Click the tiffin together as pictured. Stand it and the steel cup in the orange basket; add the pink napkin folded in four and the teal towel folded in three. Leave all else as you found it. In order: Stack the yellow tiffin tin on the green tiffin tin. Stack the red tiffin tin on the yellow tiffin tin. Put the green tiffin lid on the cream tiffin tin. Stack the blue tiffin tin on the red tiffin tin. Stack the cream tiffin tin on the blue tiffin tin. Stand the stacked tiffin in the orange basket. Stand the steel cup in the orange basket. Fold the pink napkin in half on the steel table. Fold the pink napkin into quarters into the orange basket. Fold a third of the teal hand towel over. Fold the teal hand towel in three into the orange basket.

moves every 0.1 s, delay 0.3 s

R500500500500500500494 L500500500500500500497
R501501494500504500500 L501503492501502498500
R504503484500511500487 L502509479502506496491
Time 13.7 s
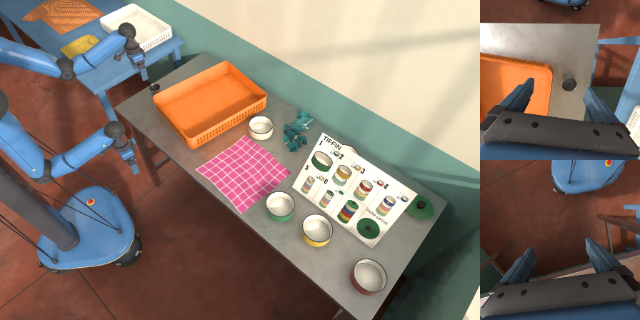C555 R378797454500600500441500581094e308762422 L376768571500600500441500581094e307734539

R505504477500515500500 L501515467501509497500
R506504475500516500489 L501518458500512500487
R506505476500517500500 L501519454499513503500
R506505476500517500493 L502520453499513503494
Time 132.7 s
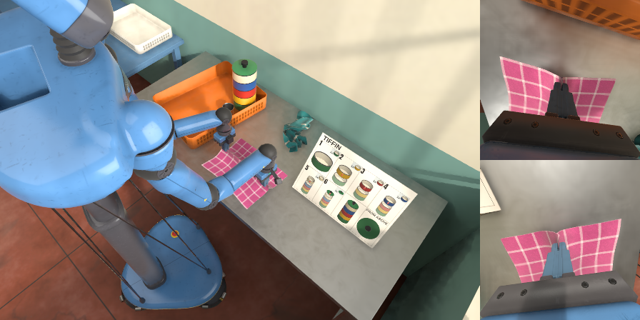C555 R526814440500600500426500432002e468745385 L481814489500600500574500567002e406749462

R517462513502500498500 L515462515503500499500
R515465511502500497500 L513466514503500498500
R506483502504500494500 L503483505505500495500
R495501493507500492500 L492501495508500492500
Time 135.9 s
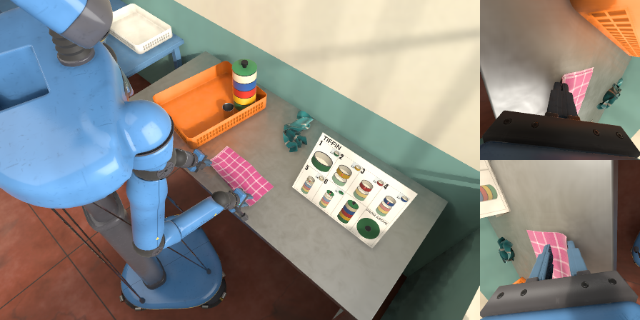C555 R508821422548577543443564448030e427746345 L462821472548577543557436552002e362745462

R491479492 L491477492
R491477494500501501503 L494474493500501501505
R494473500500506503500 L506474495498509504500
R495473506500511505511 L520476497495517507508
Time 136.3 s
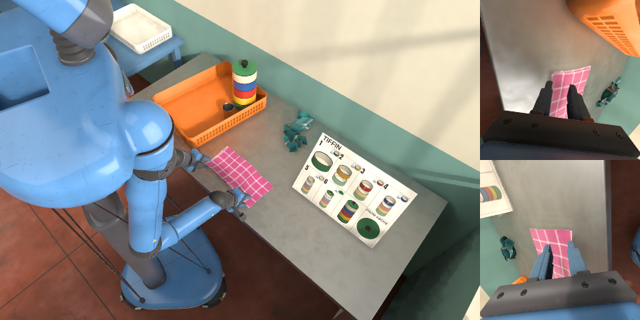C555 R505815419548577543443564448030e423744341 L459814469548577543557436552030e358744465

R495483511500516508500 L528485498493522508500
R494493514500521510500 L531494497492525509500
R493498515500524512509 L530498497492526510509
R490499517500527514500 L533498497491530511500
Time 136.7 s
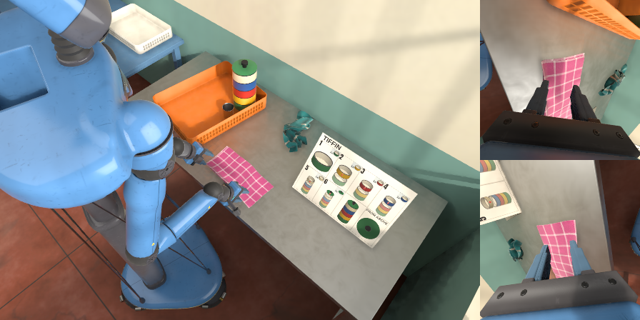C555 R502805421548581535431559458041e426744338 L466804468548584526573445541043e359745459

R488498520500531516505 L537498496490535512503
R486497523503534516500 L539497497493538514500
R485498526506535516500 L539497499497539517503
R485497528509536516500 L539496500500540518500
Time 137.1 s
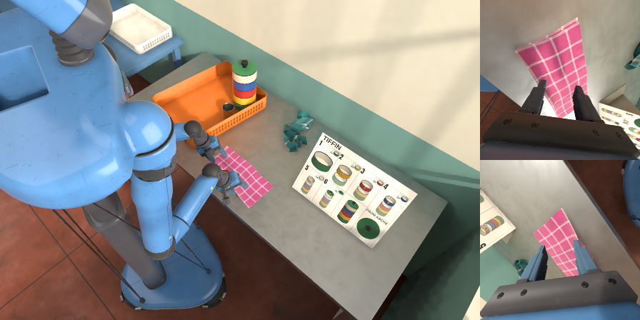C555 R498803428541590517410543492055e438748347 L481804466538592494592463509055e380750454

R485496528512536515505 L538495501501540518500
R485496527513535514500 L535494502502537516500
R486496526513533513500 L531494503502533514500
R490497519509523508500 L520496502501522510500
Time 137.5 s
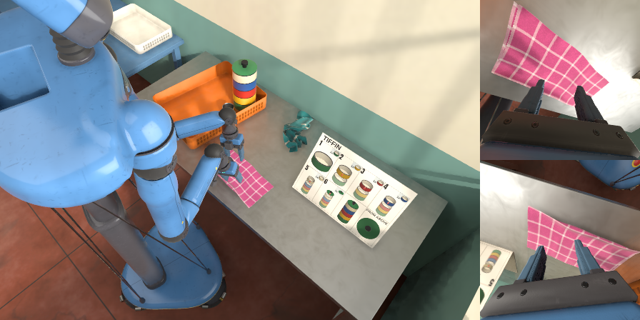C555 R491802441526596511414519547060e445750361 L498802466502598479587488452058e418746462

R496499508504509503500 L507498500500509504503
hold
hold
hold
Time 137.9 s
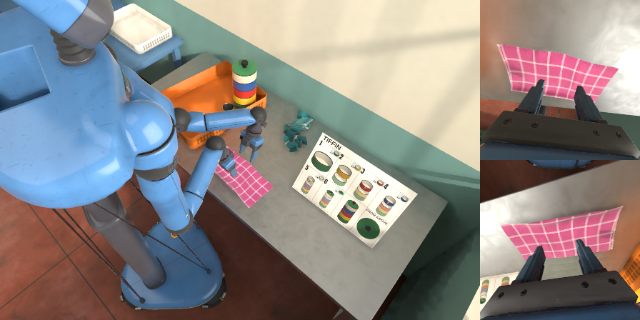C555 R487801449519597516433501574060e447750365 L507801467481597483567500426058e440735464

L500500500
hold
hold
hold
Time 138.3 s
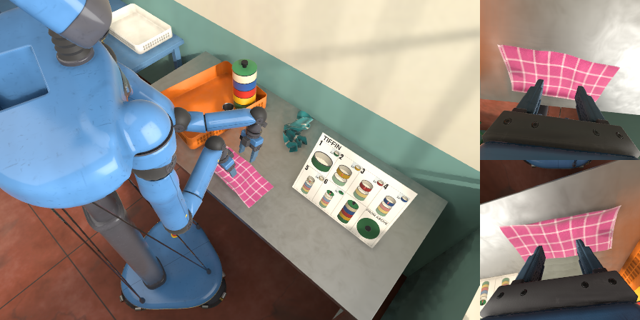C555 R487801449519597516433501574060e447750365 L507801467482597483567500426061e439735464

R500509500 L499510500
R501521501 L499521499501500500500
R503530502500500501500 L499531498
R504534502 L500536498
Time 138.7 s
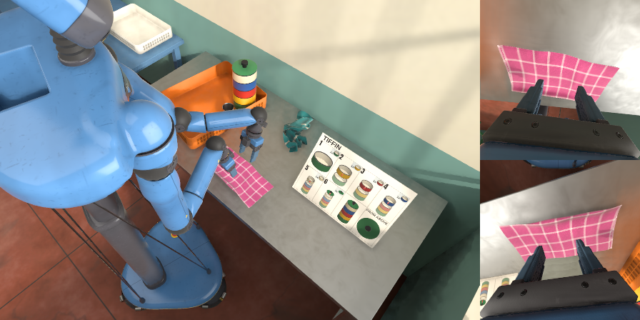C555 R487803449519597516433501574060e447750365 L507803467482597483567500426061e439735464

R502531501 L500532499500501499500
R500526501 L500526500
R500519500 L500519500
R499513499 L500513500
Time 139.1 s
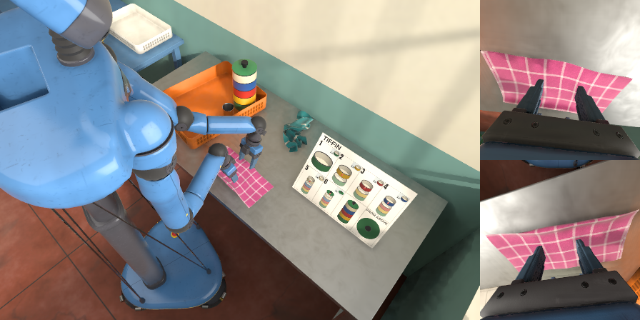C555 R488817449518597516433500574060e447750367 L507817466481597484567500425061e443733464

R499507500 L500506500
L500502499
hold
hold
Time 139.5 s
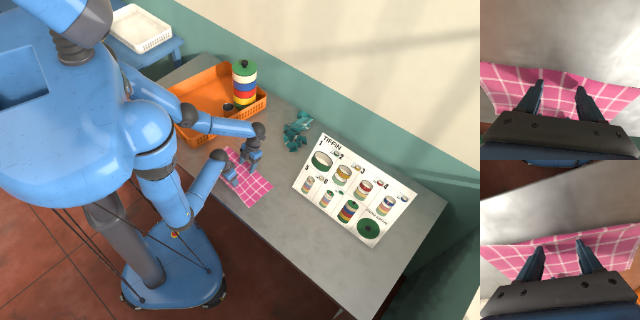C555 R488824449518597516433500574060e448750368 L507824466482597484566500425061e447730465

hold
R500501500 L499501500
R501503500 L499503500
R501504500 L499503500
R501503501 L499503499500500500497
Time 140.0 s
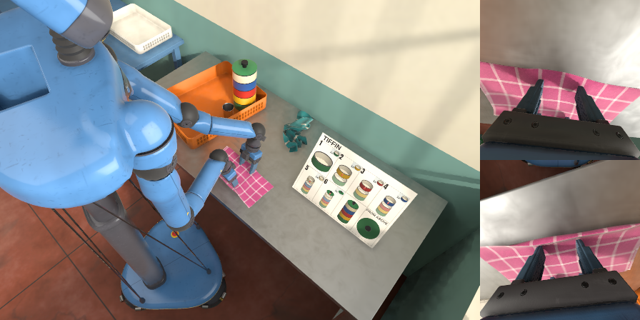C555 R488824450518597516433500574060e448750368 L507824466482597484567500425061e447730465

R500504500
hold
L499504500
hold
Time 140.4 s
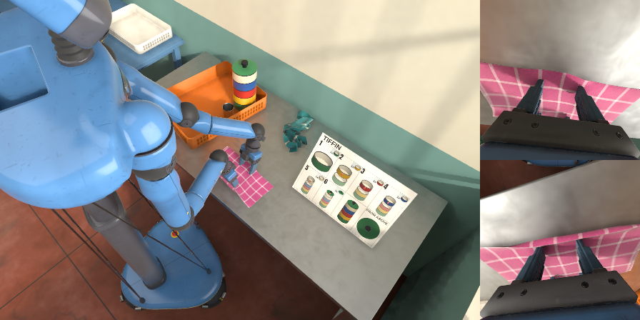C555 R488824450518597516433500574060e448750368 L507824466483597484567500425061e448729465

hold
R500504500500500500495 L499504500500500501497
R500504499500500500490 L499504501500500501492
hold
R500504500499501501490 L498504500500499500495
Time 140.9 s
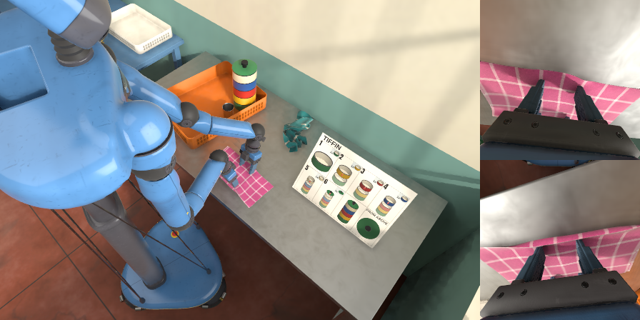C555 R488824450518597516433500574060e448750368 L507824466483597484566500425055e448729465

R500504500499501501495
R500504500500500500492 L498504501500500501495
L498504500
R501504499500500500495 L498504500500500501495
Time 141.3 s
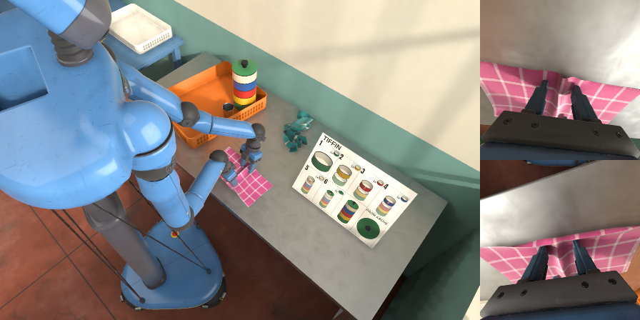C555 R488824450518597516433500575045e448750369 L507824466483597484567500426045e448729465

hold
R500505499499500501495 L498504500500500501494
hold
R500504499500500500495 L498504500500500500495
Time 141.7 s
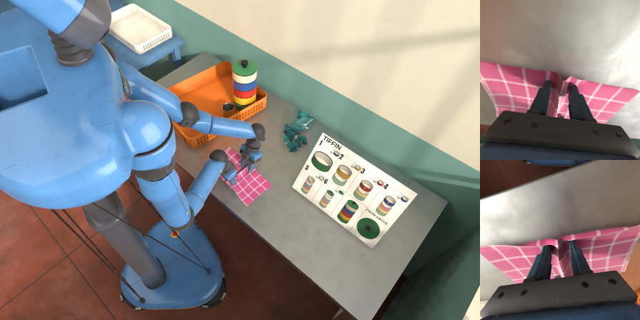C555 R488824450518597517433500575035e448750368 L507824466483597484567500426036e448729465

hold
R500504499500500500494 L498504500500500501495
hold
R500504500499500501495 L498504500500500501495
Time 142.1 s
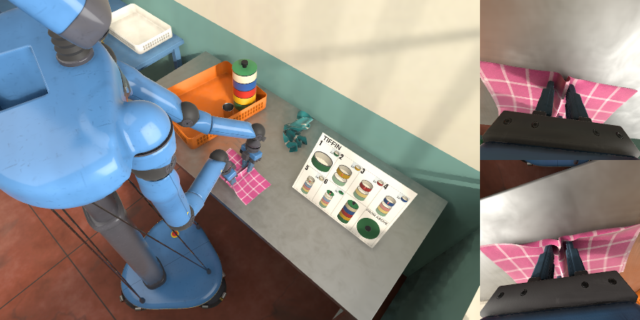C555 R488824450518597516433500575026e448750368 L507824466483597484567500426025e447729465

R500504499
R500504499500499500494 L498504501500500501495
L498504500
R500504500499500500497 L498504500500500500497
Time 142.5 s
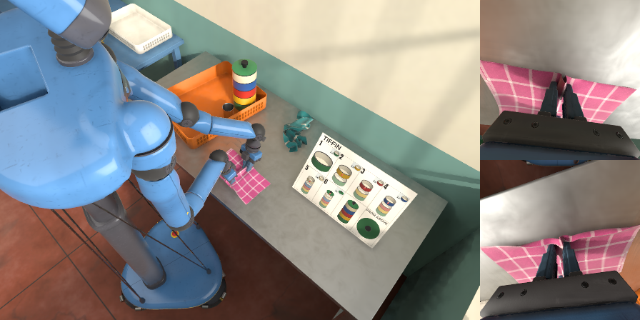C555 R488824450518597516434500575016e448750369 L507824466483597485567500426016e448729465

hold
R499505499
R500504499500500501495
hold
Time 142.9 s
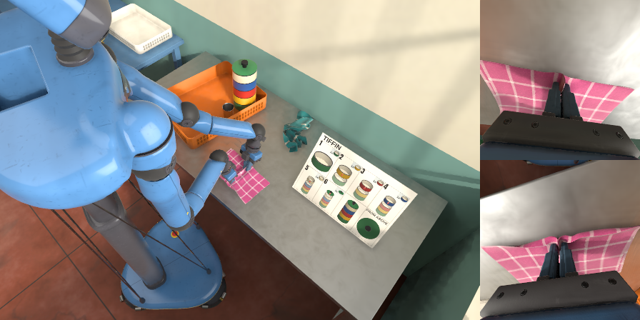C555 R488824450518597516433500574007e448750369 L507824466483597485567500426008e448729465

hold
hold
hold
hold
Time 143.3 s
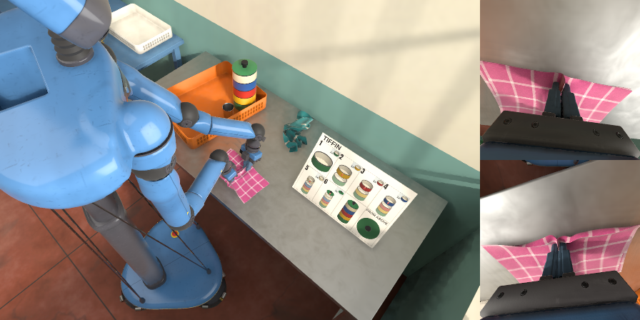C555 R488824450518597516433500574003e448750369 L507824466483597485567500426008e448729465

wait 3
R500495498 L498494500
R500484498 L498483501499500501500
R500475500500500499500 L500475501499500501495
R499473499 L500472500
R499472498 L499470500
R500471498500499500500 L499469500500499501500
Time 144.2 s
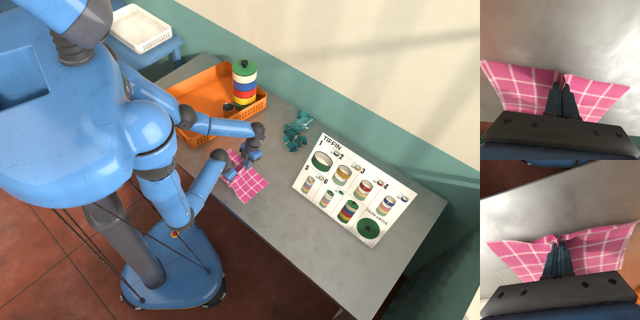C555 R489821450517597516433500574003e448750368 L507821466482597484567500426006e444732464

R501468499499496500500 L499468502500496501500
R502465499499493500500 L499465503500493501500
R503463498500491500500 L498463503500491501500
R503462498500491500500 L498462504500491500500
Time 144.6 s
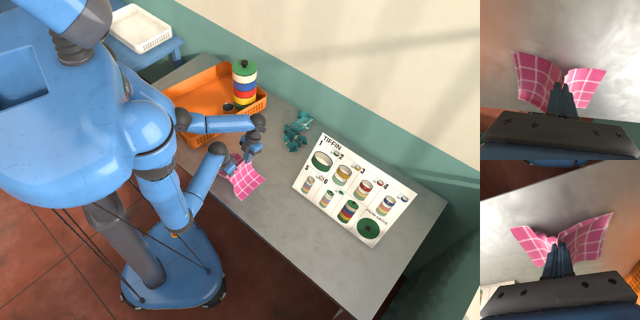C555 R488807449518597516432500573003e447750366 L506806466482597484568500427003e439736464

R504463501500491500500 L498462507500490496500
R504465505499490500500 L500464510500488493500
R506472510498488499500 L501472516500486493500
R510480515498486498500 L501480522499485494500
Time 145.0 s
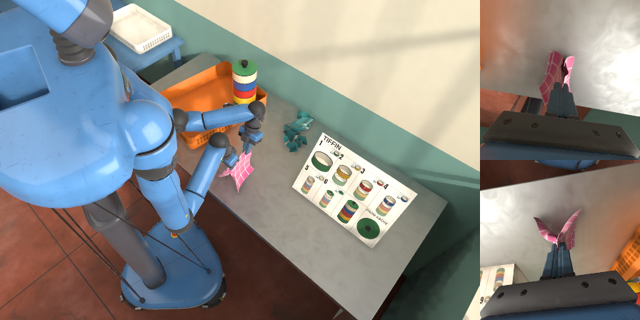C555 R490790448516597519423500564003e448750367 L506790468485597482577500436003e435738465

R512486520498485498500 L501485527498484495500
R513489523499485498500 L501489530498484497500
R513491525499484497500 L501491531498484498500
R513491526499484497500 L501490531498485499500
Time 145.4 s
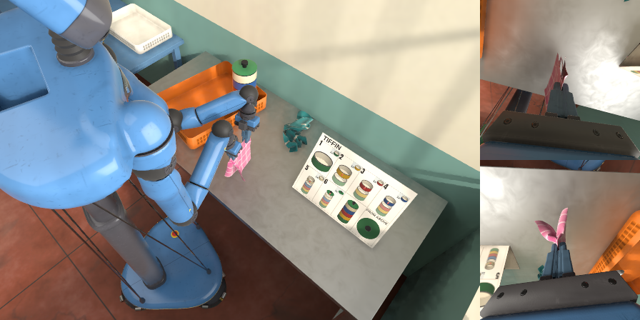C555 R493779453514597520412503547003e452749376 L506778476500598479588490454003e431740468

R513490526499485497500 L500490531498485499500
R513490526500485497500 L500491530499485500500
R513491527500485497500 L500491529499485500500
R514491528500484496500 L500490529499485500500
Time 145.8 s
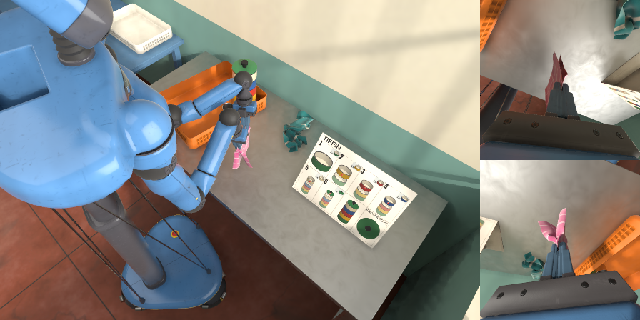C555 R499774465513597521403507525002e458746388 L506774489507597476596487477003e431738474

R514491528500484496500 L500491529499485500500
R514490529500485497500 L499491528499486500500
R514490529501485497500 L500491527500485498500
R514491529501484497500 L500491527501484497500
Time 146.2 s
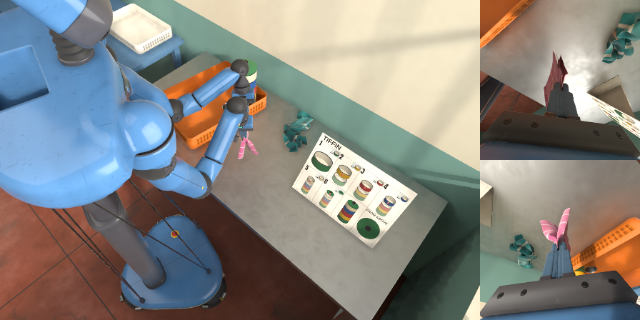C555 R504771476512596523401512504002e463743396 L506770501512596476599486497003e432737479

R513491529501485497500 L500491526501485497500
R512490529501486497500 L501491525501486497500
R510492524501488497500 L500492521501488498500
R508494518501491498500 L500494515501491498500
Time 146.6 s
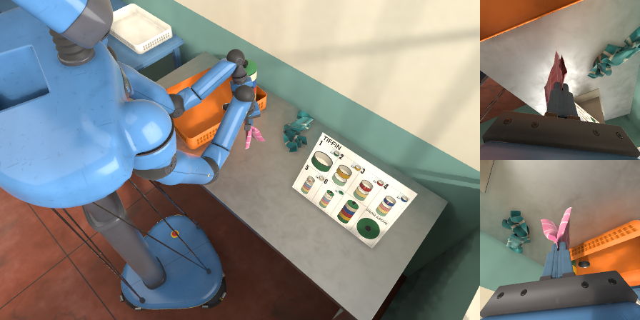C555 R511767489511596526403516480002e469736407 L506766513520596479597484520003e431736484

R504497509501495499500 L500497508501495499500
R501498502501498499500 L500499502
hold
L500499499
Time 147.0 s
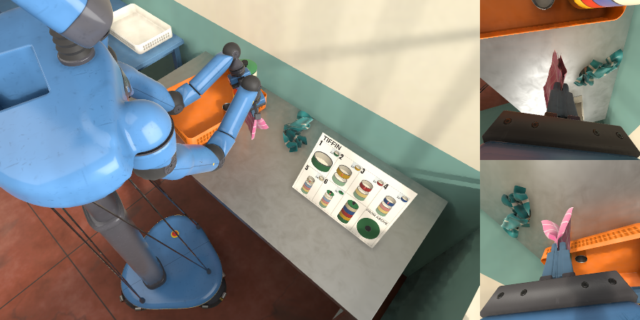C555 R516763500509595529410520462002e474729415 L506763523527595485590480538003e431735487

hold
hold
B500505504
B501515512
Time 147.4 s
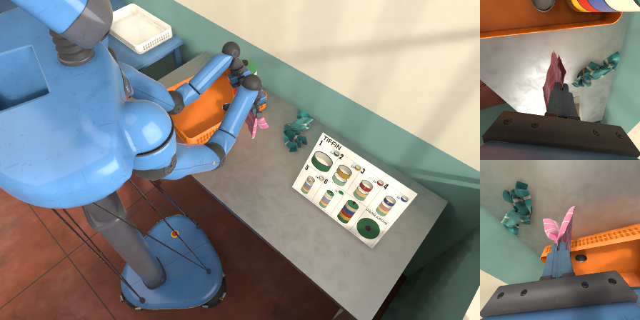C555 R516763500509595530410521461002e474729415 L507763523527595486590480538003e431735487

B502527521
L497501505499499499500 B502537528
B502545535
B502551539
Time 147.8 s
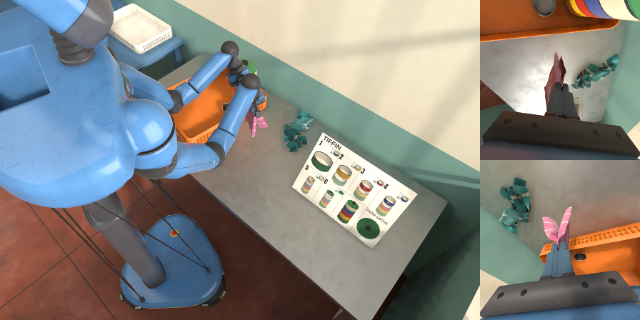C555 R512763505508595531411521459002e470729423 L502762528527595487589480540003e425735493

B502553541
B501551540
B501547537
B501542533
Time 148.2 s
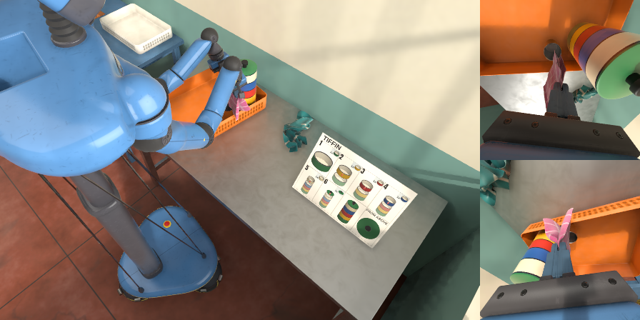C555 R492763532506595531415521451002e460729443 L480763555529595489585480549003e409735509

L501498497 B502533527
L501499498 B501523519
B501512510
hold
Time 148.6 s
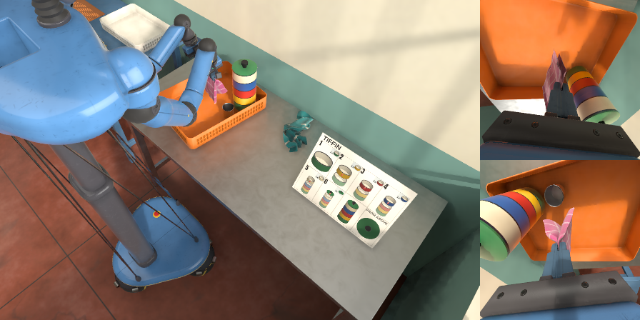C555 R462763563502595531422521441002e441729471 L447763583530595492578480560003e381735530

hold
hold
hold
hold
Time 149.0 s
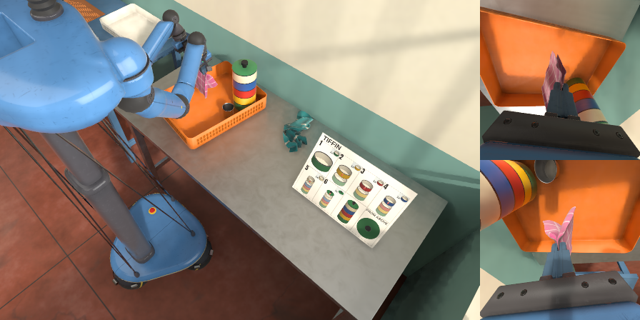C555 R455763569501595531424521439002e438729475 L440763589531595493576480562003e378735532

hold
hold
hold
hold
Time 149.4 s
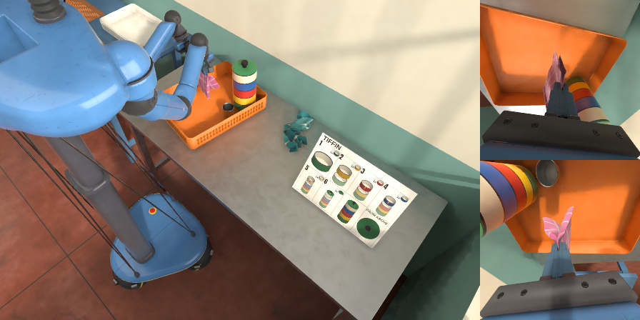C555 R456763568501595531424521439002e438729475 L441763588530595494576480562003e378735532

hold
hold
hold
hold
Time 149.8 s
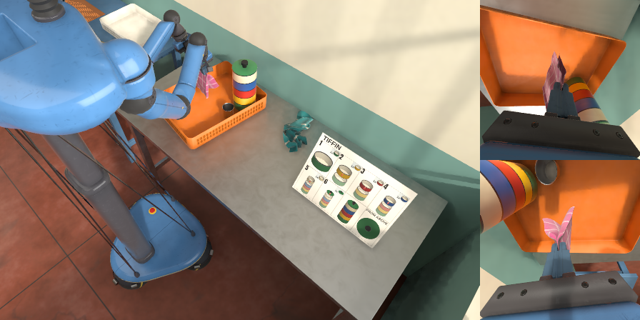C555 R456763568501595531424521439002e438729475 L441763588530595493576480562003e378735532

hold
hold
hold
hold
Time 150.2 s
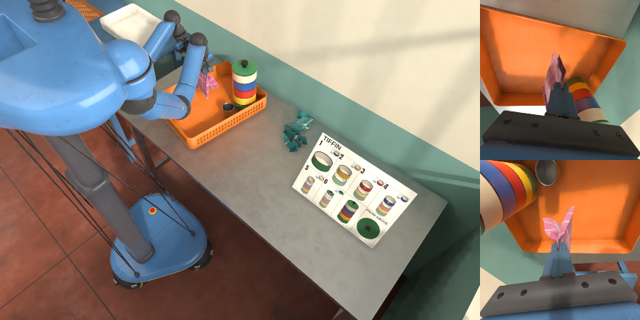C555 R456763568501595531424521439002e438729475 L441763588530595493576480562003e378735532

hold
hold
hold
R509499509 L508499508
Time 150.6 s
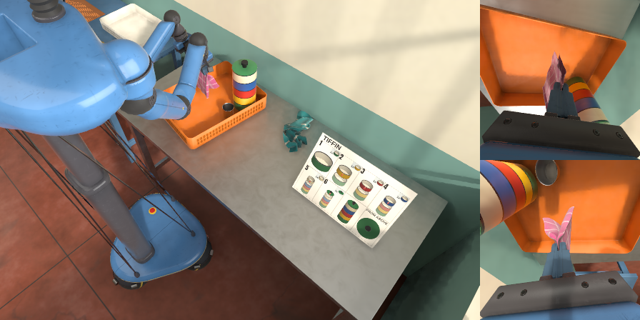C555 R456763568501595531424521439002e438729475 L441763588530595493576480562003e378735532

R518499518 L518500517
R525503525 L526505524501501499500
R529510528502501500500 L528511526
R524520523503501498500 L523521522503500497500
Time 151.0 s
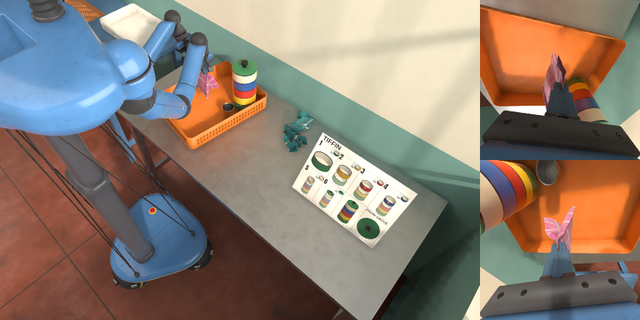C555 R459763571501595531424521439002e441726478 L443762590530595493576480562003e381731536

R518529515504500495500 L517530516504500495500
R513534510505500494500 L513534510505499494500
R510535508505500495500 L510535508505499494500
R507535505505500495500 L506536505504500495500
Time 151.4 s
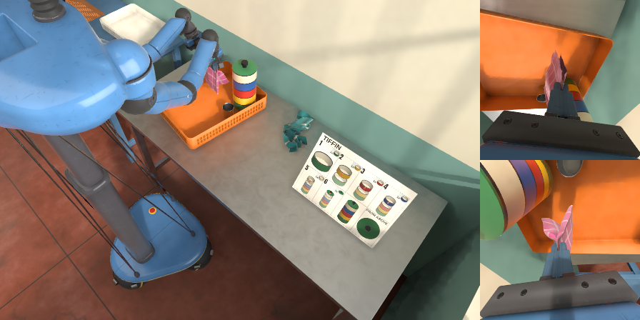C555 R469768580502595532423522440002e445718485 L453768600532595494577478560003e386725541

R503535502505500494500 L502535503504500495500
R494530496504500494500 L494530495505499494500
R485525488504500494500 L485525488505499494500
R479521484504500495500 L479522484504500495500
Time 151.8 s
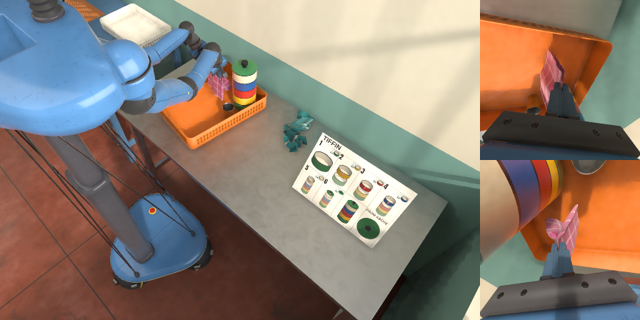C555 R474784584509592538426532441002e446716486 L458784604539592500575468559003e386725541

R478520482504500496500 L478520482504500495500
R478520482504500496500 L478520482503500496500
R479522483504500496500 L479522483503500496500
R480523484503500496500 L480523484503500496500
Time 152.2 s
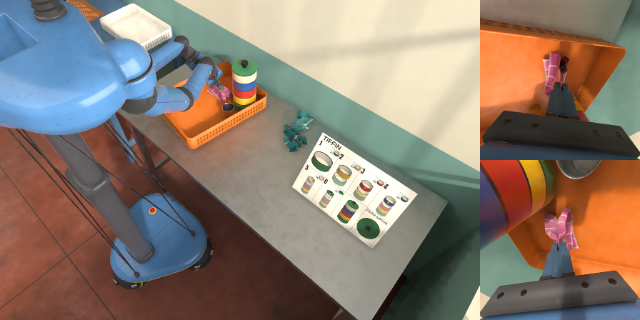C555 R467797580517588544429542444002e439728476 L452797599547588507571458556003e375737530

R479523484503500496500 L480523484503500496500
R479522483503500496500 L480521483503500496500
R479520483503500496500 L479521483503500496500
R480518484503500496500 L480518484503500496500
